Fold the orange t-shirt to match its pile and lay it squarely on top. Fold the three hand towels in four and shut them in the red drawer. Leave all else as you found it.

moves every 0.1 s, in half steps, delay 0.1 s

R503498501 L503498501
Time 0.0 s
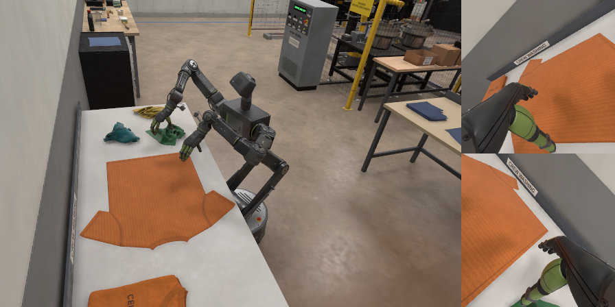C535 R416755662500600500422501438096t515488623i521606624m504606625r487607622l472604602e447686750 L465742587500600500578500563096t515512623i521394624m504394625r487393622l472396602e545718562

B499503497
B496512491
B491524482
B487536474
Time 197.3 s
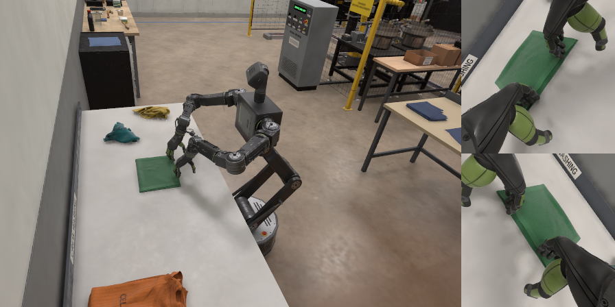C535 R442785641519597517428525435070t515504624i521589625m504589626r487590622l472591608e456734726 L457785600525597499597475497070t515496624i521411625m504411625r488411622l473412610e522720545

R511452504497498503500e495474504 L510452502502500504500
R503454501494498507500 L503454501500500509500
R494456501491500510500 L497456499500500515500
R488460499490500513500 L489460494501500517500
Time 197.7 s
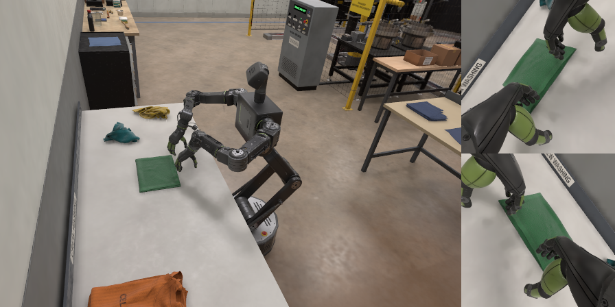C535 R443774641516598514428521434070t515504624i521589625m504589626r487590622l472591608e455729727 L459774601520598499598479497070t515496624i521411625m504411625r488411622l473412610e524715544

R483460496489500514500 L483460492502500514500
R482466495491500510500 L484466494501500513500
R485476496494500507500 L487476495500500509500
R492486497 L492486497500500504500
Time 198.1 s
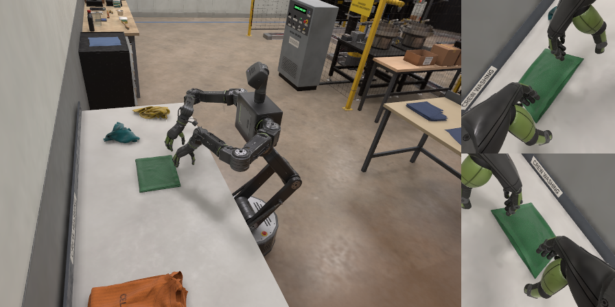C535 R439767640507599507426510433070t515504624i521589625m504589626r487590622l472591608e456727730 L455767599510599500599490497070t515496624i521411625m504411625r488411622l473412610e527713542

R498494501498500501500
hold
R503498501
B501500500
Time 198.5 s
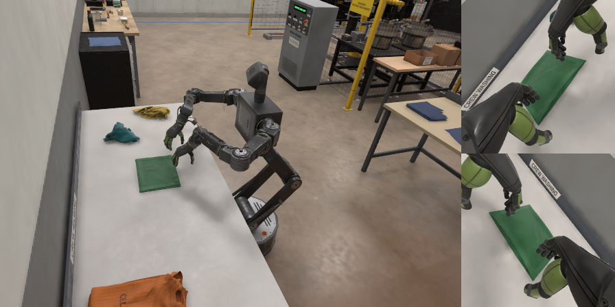C535 R438766640507600506426509433070t515504624i521589625m504589626r487590622l472591608e456726730 L454766599509600500600491497070t515496624i521411625m504411625r488411622l473412610e527712542

B508496500
B520491500
B532485500
B539482500
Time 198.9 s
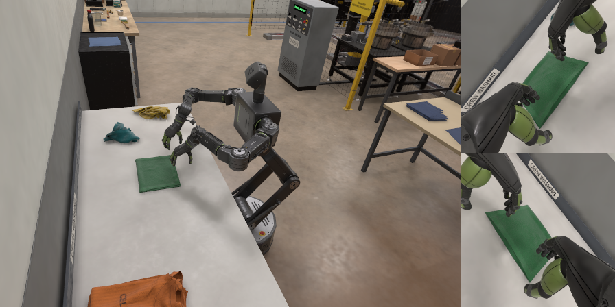C535 R434765640506600506426508433070t515504624i521589625m504589626r487590622l472591608e451726730 L450765599508600500600492497070t515496624i521411625m504411625r488411622l473412610e523712542

L490502502 B538483500
B530486500
B516493500
hold
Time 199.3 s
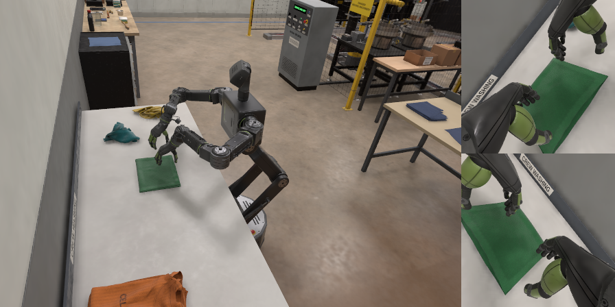C535 R414767641508600506426510433070t515504624i521589625m504589626r487590622l472591608e435726732 L431767601510599499599490497070t515496624i521411625m504411625r488411622l473412610e506712544

hold
L505498498501500502500
L494502501
hold
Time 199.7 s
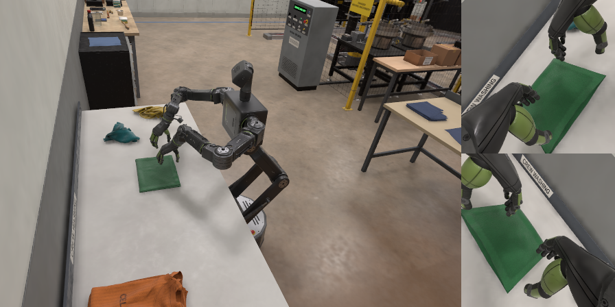C535 R418765641506600506426508433070t515504624i521589625m504589626r487590622l472591608e434726732 L434765601508600500600492497070t515496624i521411625m504411625r488411622l473412610e505712543

hold
hold
hold
hold
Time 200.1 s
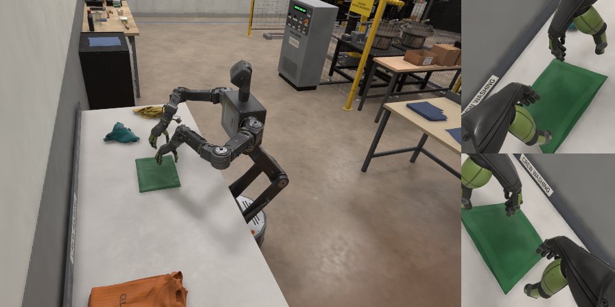C535 R416766641507600506426509433070t515504624i521589625m504589626r487590622l472591608e433726731 L432766601509600500600491497070t515496624i521411625m504411625r488411622l473412610e505712543

R502496504 L501498502t500499500
R499492518500502500500 L493498505500506500500
R496486537499504503500 L489496509500514500500t500497500i500501500r500502500l499498499
R495476557497508503500 L483492516501520502500t500498500i500502500m500502500l499497499
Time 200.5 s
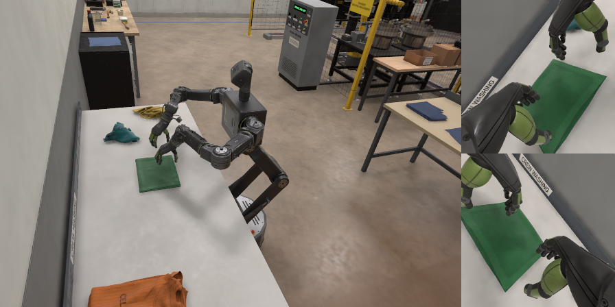C535 R416765644507600506426509434070t515504624i521589625m504589626r487590622l472591608e434726733 L431766601509600499599491494069t515495624i521411625m504411625r488411622l473412610e504712544

R492470571497510503500 L477492523501526502500t500498500i500501500m500501500r500503500l499499500
R492470576497510503500 L476494524501530502500t500494500i500503500m500502500
R491470574497510503500 L474496525502530504500t500497500i500504500m500504500r500503500l500501499
R493472569499512503500 L476496524502530504500t500493500i500504500m500502500
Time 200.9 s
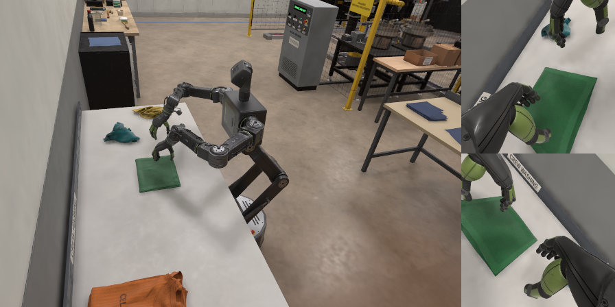C535 R414760658504600503421505439070t515504624i521589625m504589626r487590622l472591608e438724746 L426765606508600498596492474063t515491624i521414625m504413625r488414622l472412610e501713546

R493472564499512503500 L477496523501528502500t499499500i500503500m500504500r500503500
R493474560497510503500 L478496525501528502500t500495500i500503500m500501500l500501500
R494476555498510505500 L479498527501530502500t499500500m500504500r500503500l500502500
R494480551500510504500e527484536 L479498527501530502500t500496500i500502500m500501500
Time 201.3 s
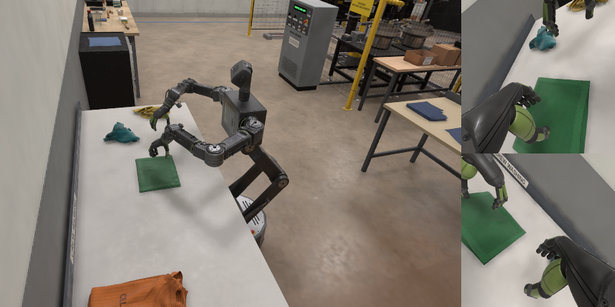C535 R411754672502600500416502446070t515504624i521589625m504589626r487590622l472591608e445721758 L420764611506600497588494454055t515487624i521418625m504416625r488417622l473414609e496714550

R494480546499510503500 L479498527501530502500t500501500m500502500
R495480544498510501500 L482500528499528503500
R496482541500508500500 L482506530498528501500
R495482539502508499500 L482510530497530499500m500501500
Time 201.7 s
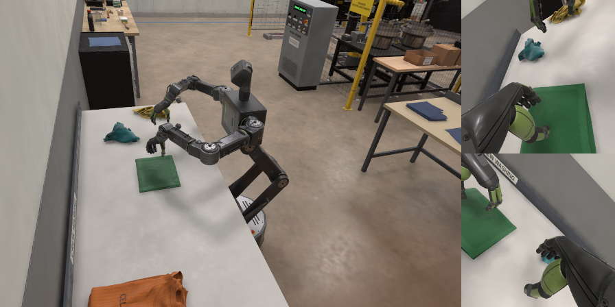C535 R409750682500600499412500452070t515504624i521589625m504589626r487590622l472591608e451719766 L416765617505600496576494435053t515487624i521419625m504418625r488418622l473416609e491716555

R495484537502508499500 L483514531497530499500
R493484534500508500500 L485518531499528498500e469510540
R494484531500508500500 L486520532500528500500l500501500
R498484529500508500500 L486522532498530501500
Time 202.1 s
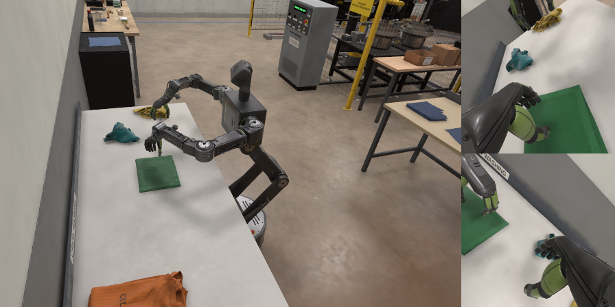C535 R407748690500600500409500457070t515504624i521589625m504589626r487590622l472591608e455717770 L411769624505600493560492420053t515487624i521419625m504419625r488418622l473416609e484719563

R499486527501508502500 L487524534497530499500
R497488523501508502500 L487528534497530499500
R497490519500508500500 L489528533498528501500m500501500
R498492514 L491524528498522501500
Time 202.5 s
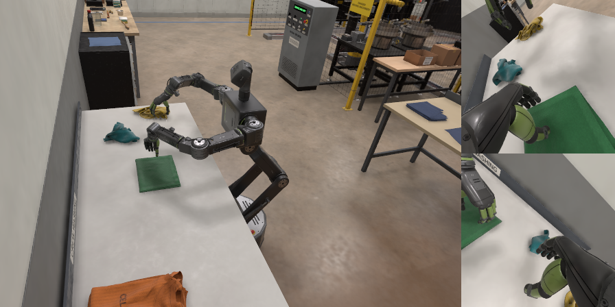C535 R406745696500600500407500463070t515504624i521589625m504589626r487590622l472591608e458716773 L408775631504600491540490409053t515487624i521419625m504419625r488418622l473417609e478723573

R500494509500504500500 L495516519500516500500
L500506509500508500500
L503500501500502500500
hold
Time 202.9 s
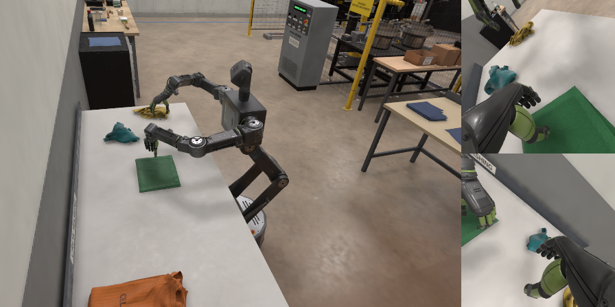C535 R405745698500600500406500465070t515504624i521589625m504589626r487590622l472591608e459716774 L406778635503599490531489406053t515487624i521419625m504420625r488418622l473417609e475725580

L502498499
hold
hold
hold
hold
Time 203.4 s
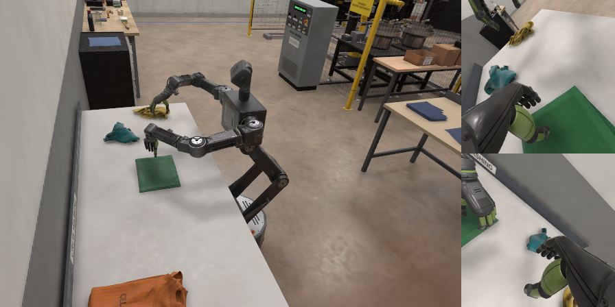C535 R406745698500600500406500465070t515504624i521589625m504589626r487590622l472591608e459716774 L406778635503599490531490406053t515487624i521419625m504420625r488418622l473417609e475725580

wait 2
L504504498
L504512498498500501500
L502522499497500499500
L503528501497500499500
L503530501496500500500
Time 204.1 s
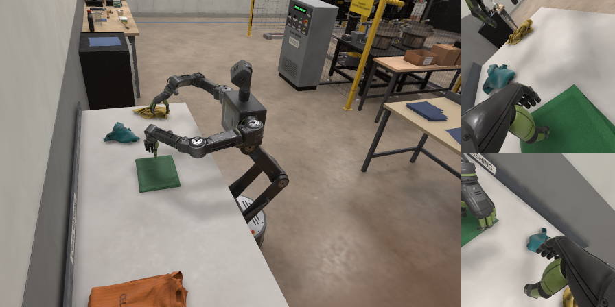C535 R406745698500600500406500465070t515504624i521589625m504589626r487590622l472591608e459716774 L406781635504599489531489406053t515487624i521419625m504420625r488418622l473417609e475727581

L502528499
L504530498
L504530498500500500500
L502522499e498506510
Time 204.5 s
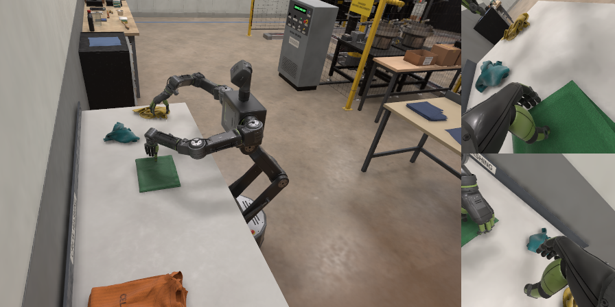C535 R405745698500600500406500465070t515504624i521589625m504589626r487590622l472591608e459716774 L406788635504599487531486406053t515487624i521419625m504420625r488418622l473417609e475730583

L502516499
R501498497 L503516497m500498501
hold
Li500498501m499496502
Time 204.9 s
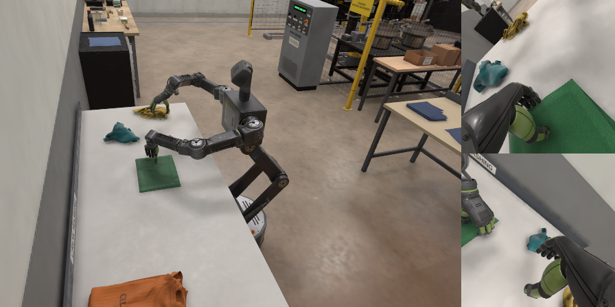C535 R406744698500600500406500465070t515504624i521589625m504589626r487590622l472591608e459716774 L406790636503599488531488406050t515487624i521421625m504422624r488418622l473417609e474731584

hold
Lt500499500i500499501m499497502r500505500l500505500
L506512493495500498500t500493500i500503500m500499501r500508500l500507500
L505514491t501487499i500506499m500501501
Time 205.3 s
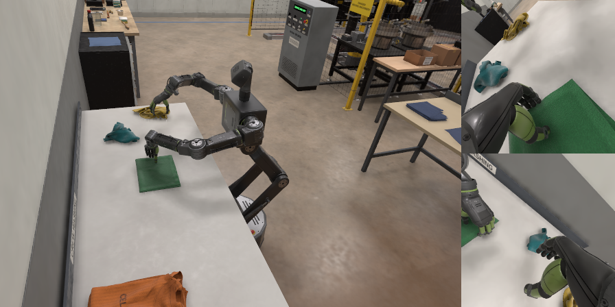C535 R406744697500600500406500465070t515504624i521589625m504589626r487590622l472591608e458716774 L406790636503599489531488406049t515487624i521422625m504423624r488421622l473420609e475731584

Lt501480497i500510498m500504500l500504500
L506512489494500496500t500498500i500502500m500500501r500503499l500503500
Lt500494499i500505500m500502501r500504499l500504500
Lt501488497i500509499m500503501r500505500l500504500
